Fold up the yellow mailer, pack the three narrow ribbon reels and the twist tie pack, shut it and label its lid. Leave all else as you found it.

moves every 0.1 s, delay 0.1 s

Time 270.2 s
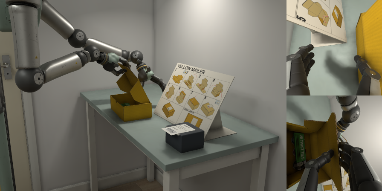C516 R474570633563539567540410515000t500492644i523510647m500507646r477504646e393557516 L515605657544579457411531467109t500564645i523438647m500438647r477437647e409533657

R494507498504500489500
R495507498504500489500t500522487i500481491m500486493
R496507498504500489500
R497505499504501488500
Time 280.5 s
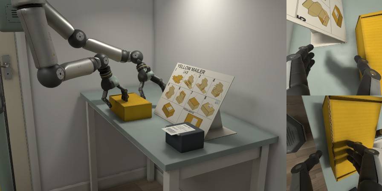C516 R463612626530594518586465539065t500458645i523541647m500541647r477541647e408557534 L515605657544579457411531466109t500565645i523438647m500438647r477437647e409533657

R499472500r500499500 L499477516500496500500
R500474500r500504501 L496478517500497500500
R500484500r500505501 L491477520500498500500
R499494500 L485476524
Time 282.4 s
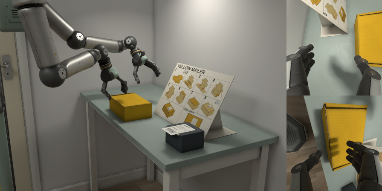C516 R463601627529594519586466539065t500458645i523541647m500541647r477541647e410557534 L506586677546580460413531461109t500565645i523438647m500438647r477437647e407535657

L496499504499500499500 B492541513
L495499506 B492542513
B494532510
B497515505
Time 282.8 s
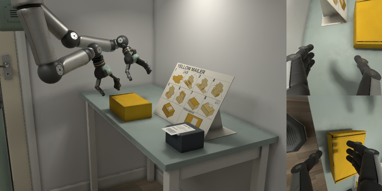C516 R449601649529594519584466542065t500458645i523541647m500541647r477541647e402557552 L490587700548579461415531457109t500565645i523438647m500438647r477437647e393535675

hold
hold
hold
hold
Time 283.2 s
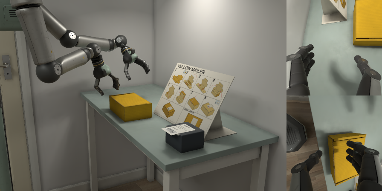C516 R451601646528594520584466542065t500458645i523541647m500541647r477541647e401557553 L492586697548579462415531458109t500565645i523438647m500438647r477437647e393535675

hold
hold
hold
R501499497500500500500
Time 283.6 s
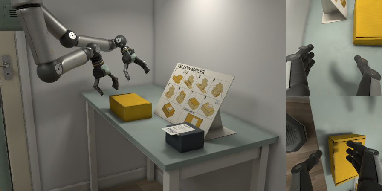C516 R450601648528594520584466542065t500458645i523541647m500541647r477541647e401557553 L491586700548579462415531457109t500565645i523438647m500438647r477437647e393535676

R501499497
R501499496t500501500i500499500m500499500r500499500 L499499498t500498500m500500499r500502500
R507498483501500498500 L495500494504505497500t500499500i500499499m500499499r500501500
R515497465502500495500 L491502489509510495500t500493502i500502500m500503501r500504501
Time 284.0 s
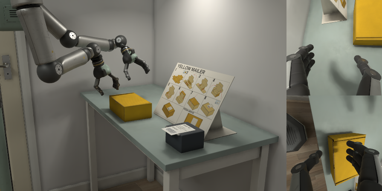C516 R451601647529594520584466542065t500458645i523540647m500540647r477540647e401557553 L491587699548579462415532458108t500564645i523438647m500438647r477438646e393535676

R519497454503500494500t500503500i500499500m500499500 L489503485511512494500t500499500i500500499m500502500r500501500
R521497452503500494500t500508499i500496499m500496499r500496499 L490502483511512494500t500496500i500503500m500505500r500504500
R521497454503501493500t500502500i500497500m500497500r500497500 L490502484510512493500i500505500m500504500r500504500
R521497455503501493500t500506500i500496500m500496500r500496500 L490503486510512493500t500497500i500505500m500505500r500504500
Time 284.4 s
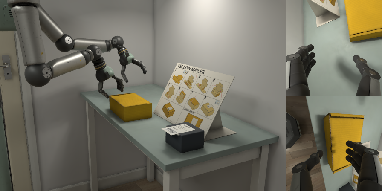C516 R460600628537590524581457540058t500462645i523538646m500538646r477538647e395557538 L487588693549581466413545480101t500561645i523439647m500441647r477441647e388540671

R522497455503500494500t500500501i500499500m500499500r500499500 L490504487511512494500t500498500i500505500m500505500r500505500
R521497456503500494500t500503500i500499500m500499500r500498500 L490504487511512494500t500496500i500505500m500505500r500505500
R522497454503501493500t500509499i500495500m500495500r500495500 L489504486511513494500t500493500i500505500m500505500r500505500
R522496453502501493500t500502500i500497500m500497500r500497500 L489503486511513494500t500496500i500505500m500505500r500505500
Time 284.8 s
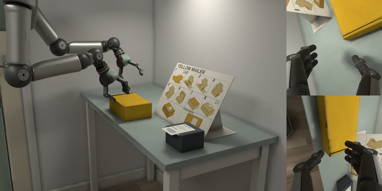C516 R470598606546584528576446538052t500465645i523535646m500535646r477535647e375556531 L482590686551581471417555508091t500556645i523446647m500447647r477448647e379547667

R522497453502500493500t500503500i500498500m500498500e480497500 L490503486510512493500t500494500i500505500m500505500r500505500
R522497453503500493500t500499500i500499500m500499500r500499500e488498497 L490504486510512493500t500497500i500505500m500505500r500505500
R521497455503500494500t500501500e495498494 L491503486511512494500t500494500i500505500m500505500r500505500
R521497454503501494500t500505500i500497500m500497500r500497500 L490503487511513494500t500492500i500505500m500505500r500505500
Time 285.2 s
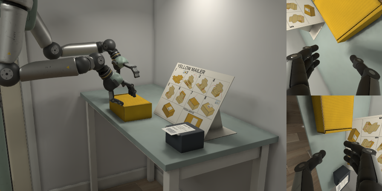C516 R479597588553579531570439536048t500468645i523533646m500533646r477533647e368555531 L479592680553580474425559529082t500552645i523451646m500452647r477452647e372550667

R521497455503501494500t500501500i500498500 L490503487510512494500t500491500i500505500m500505500r500505500
R521497454502500494500t500503500i500498500 L489504487511512493500t500497500i500505500m500505500r500505500
R521497455502500494500t500510498i500494499m500494499r500494499 L490503486511512493500t500496500i500505500m500505500r500505500
R521496454503500494500t500501500i500498500m500498500r500497500 L490504486511513494500t500498500i500505500m500505500r500505500
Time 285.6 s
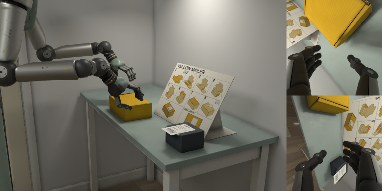C516 R489596566561572534564430532040t500472645i523530646m500530646r477530647e370553522 L474594673557579478440558554069t500546645i523457646m500459647r477459647e359555668

R521497455503500494500t500501500r500499500 L490503487510512494500t500494500i500505500m500505500r500505500
R521497455503500493500t500503500i500498500m500498500r500498500 L490504487510512494500i500505500m500505500r500505500
R521497456503500493500t500499500i500498500m500498500 L490503487511512493500i500505500m500505500r500505500e479504506
R521496455503501494500t500502500i500499500m500499500 L490503488511512493500t500495500i500505500m500504500r500504500e480503506
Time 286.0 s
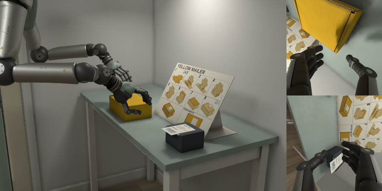C516 R497595548567565537558424529036t500474644i523528646m500528646r477527646e373551515 L471595668559578479454554571060t500541645i523462646m500464647r477464647e353556671

R521496455502501494500t500509498i500495499m500495499r500495499 L492502492507508496500t500495500i500504500
R521497455502500494500t500501500i500498500m500498500r500498500 L497500497t500495500
R521497455503500494500i500500501m500500501r500500501 Lt500495499i500503500m500503500r500503500
R521496457503500494500t500504500i500498500m500498500r500497500 Lt500499500i500501500m500501500r500501500
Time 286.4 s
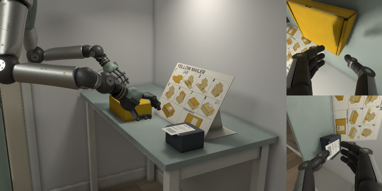C516 R507594529572557539551418526029t500478644i523525646m500525646r477524646e379548508 L469596665561576480464549579052t500536645i523466647m500467647r477467647e347557672

R512497472501501496500t500498501i500500501m500500501r500499500 Lt500499500
R504498489500501498500t500499501m500499500 Lr500499500
Rt500497501i500498500m500498500
Rm500498500
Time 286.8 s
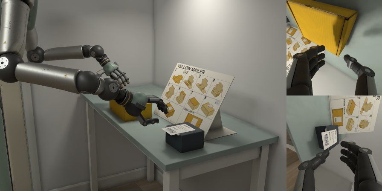C516 R512593518575553540547415524030t500477645i523525647m500525647r477523646e384545503 L469596665561576480464550579050t500535645i523467647m500468647r477467647e347557672

hold
Rt500499500
R499499501 L499500501
R499499502 L499500502
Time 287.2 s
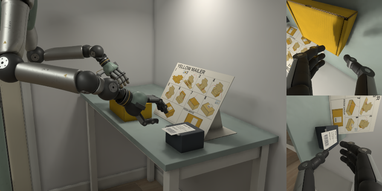C516 R512593519575553539547415524029t500476645i523523647m500523647r477523646e384545504 L469596665561576480464550579049t500535645i523467647m500468647r477467647e347557672

R498499503
R498499502
hold
hold
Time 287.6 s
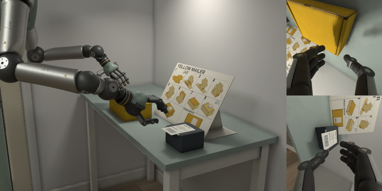C516 R512593519575553539547415524030t500476645i523523646m500523647r477523646e384545504 L469596665561576480464550579049t500535645i523467647m500468647r477467647e347557673

R500511502504500494500t500501500m500499500
R502523503507500487500t500504499i500498500m500497500r500498500
R502528504508500485500t500501500i500499500m500499500r500499500
R502527504508501485500r500499500
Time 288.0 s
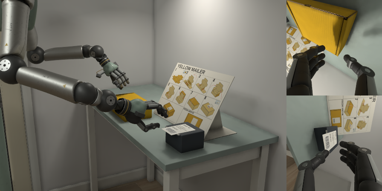C516 R513600520581541543537409518027t500477645i523522646m500522647r477523646e384547507 L469596665561576480464550579049t500535645i523467647m500468647r477467647e347557673

R502526505507501485500
R504524505506501487500
R508515506504501492500
R512508507502500496500i500499500m500499500r500499500
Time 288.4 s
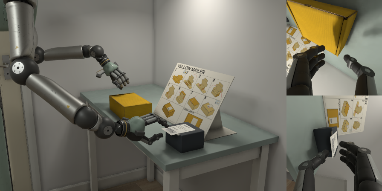C516 R515611522587519545517402508027t500477645i523522646m500522647r477522646e395550513 L469596665561576480464550579049t500535645i523467647m500468647r477467647e347557673

R514504509
R512501508
R507500505
hold
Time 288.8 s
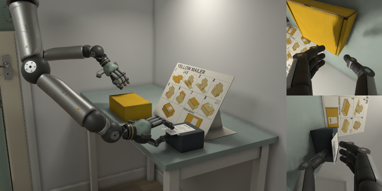C516 R521612525587517545516402508026t500477645i523521646m500521647r477522646e403549514 L469596665561576480464550579049t500535645i523467647m500468647r477467647e347557673

hold
Rt500501500i500499500m500498500r500499500
Rt500505500i500495500m500495500r500496500
Rm500495500
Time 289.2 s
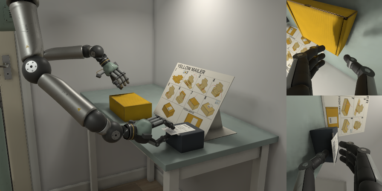C516 R521612525587518545516402508025t500477645i523521646m500520647r477521646e403549514 L469596665561576480464550579049t500535645i523467647m500468647r477467647e347557673

Rt500505500i500495500m500495500r500496500
Rt500505500i500495500m500495500r500496500
Rt500505500i500495500m500495500r500496500
Rt500505500i500495500m500495500r500496500
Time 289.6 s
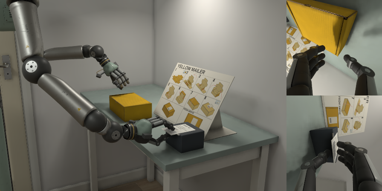C516 R521612525587518545516402508013t500483645i523515646m500514647r477516646e403549514 L469596665561576480464550579049t500535645i523467647m500468647r477467647e347557673

Rt500505500i500495500m500495500r500496500
Rt500505500i500495500m500494500r500496500
Rt500505500i500495500m500494500r500496500
Rt500505500i500495500r500495500
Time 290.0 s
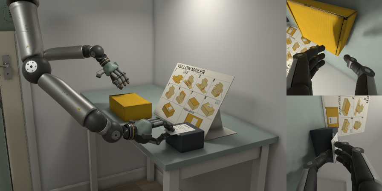C516 R521612525587518545516402508002t500488645i523509647m500508647r477512646e403549514 L469596665561576480464550579049t500535645i523467647m500468647r477467647e347557673

Rt500505500i500496500r500495500
Ri500497500m500499499r500495500
Rt500501499i500499499m500497499r500501500
Rt500506497i500496498m500494498r500499499
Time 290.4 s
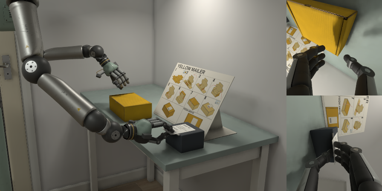C516 R521612525587518545516402508000t500491646i523507647m500507647r477507647e402549514 L469596665561576480464550579049t500535645i523467647m500468647r477467647e347557673

Rt500510495i500494497m500492497r500496498
Rt500513493i500492497m500491496r500494497
Rt500513494r500495498
hold
